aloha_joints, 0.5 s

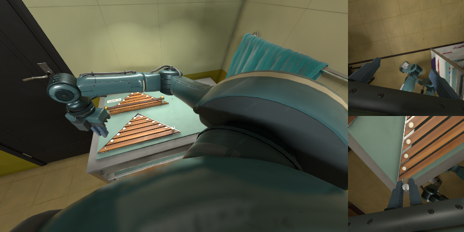R joints 72 26 -72 96 75 -102 -56, 460 -83 116, 0 0 -100, -84 -55 0, 14. L joints 98 97 -78 121 -81 107 -123, 302 435 237, 1 0 -100, 52 -85 0, 110. Torso joints 264. Base. Head -51 48. Camera 79 -61 502, 42 -52 -75, -78 -63 0
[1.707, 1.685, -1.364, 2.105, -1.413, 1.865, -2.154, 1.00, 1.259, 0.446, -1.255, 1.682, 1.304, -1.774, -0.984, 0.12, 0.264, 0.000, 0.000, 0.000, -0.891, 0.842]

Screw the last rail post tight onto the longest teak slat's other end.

[1.707, 1.686, -1.365, 2.105, -1.412, 1.864, -2.155, 1.00, 1.203, 0.356, -1.319, 1.608, 1.223, -1.694, -1.051, 0.00, 0.265, 0.000, 0.000, 0.000, -0.891, 0.842]
